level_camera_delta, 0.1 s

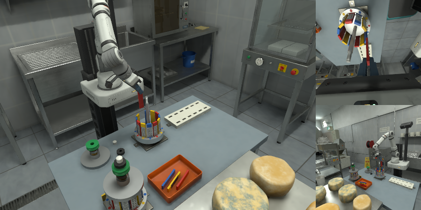R -105 515 929, 40 86 31, -61 0 79, 7. Base. Camera 777, -2 54 84, 100 4 0

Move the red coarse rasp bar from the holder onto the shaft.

R498536498500500500493 B500500500
